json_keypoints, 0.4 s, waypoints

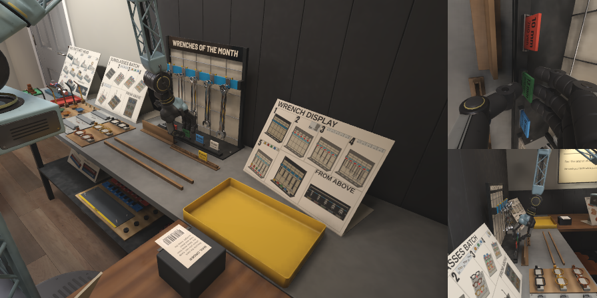R 681 -94 909, 42 -5 -91, 90 -13 42, 15, tips 0 -12 176, 30 27 179, 0 26 179, -30 27 179. Camera -171 -827 1437, 75 46 -48, 53 -84 3
{"arm": {"points": [630.8, -87.4, 1018.1, 665.8, -91.4, 902.1, 696.9, -95.8, 916.8], "thumb": [0.0, -11.7, 175.5], "index": [30.3, 26.7, 178.6], "middle": [0.0, 26.3, 178.7], "ring": [-30.3, 26.9, 178.6]}}

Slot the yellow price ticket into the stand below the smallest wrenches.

{"arm": {"points": [619.3, -88.4, 1045.1, 654.5, -92.5, 929.2, 685.0, -96.7, 943.6], "thumb": [0.0, -11.6, 176.0], "index": [30.3, 27.1, 178.8], "middle": [0.0, 26.9, 179.1], "ring": [-30.3, 27.1, 178.8]}}
